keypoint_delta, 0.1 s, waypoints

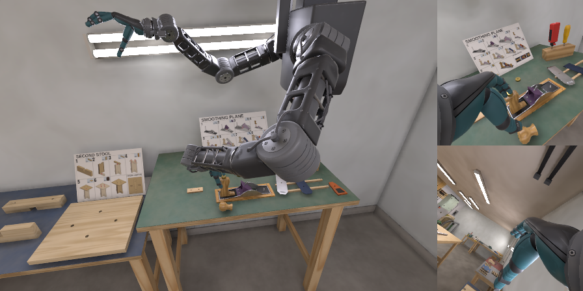R -391 -20 778, -78 57 -27, -54 -82 -19, 96, tips 15 -12 123, 21 106 124, 4 106 125, -13 107 122. L -18 528 677, 33 94 -1, -7 1 -100, 66, tips 15 -7 125, 23 -88 125, 6 -87 125, -10 -40 66. Base. Camera 680, -3 47 88, 100 5 0

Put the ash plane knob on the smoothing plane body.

R500500500499499501501498499t500500500i500500500m500500500r500500500 L483557469540485511528487493t500496500i500505500m500505500r499500500 B500500500
